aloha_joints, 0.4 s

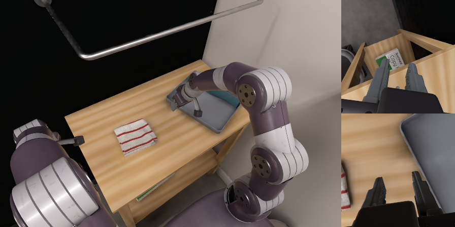R joints 11 11 27 99 14 24 -22, 501 -253 90, 35 3 -93, -1 -100 -4, 44. L joints 7 21 11 96 0 37 54, 522 245 120, 26 3 -97, 85 -49 21, 29. Torso joints 648. Base. Camera 94 148 785, 45 -40 -80, -58 -81 8
[0.123, 0.366, 0.193, 1.675, 0.002, 0.643, 0.944, 0.31, 0.196, 0.194, 0.466, 1.719, 0.246, 0.424, -0.389, 0.47, 0.648, 0.000, 0.000, 0.000]

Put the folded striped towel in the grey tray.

[0.123, 0.365, 0.193, 1.675, 0.003, 0.643, 0.943, 0.31, -0.025, 0.210, 0.468, 1.749, 0.257, 0.401, -0.115, 0.44, 0.648, 0.000, 0.000, 0.000]
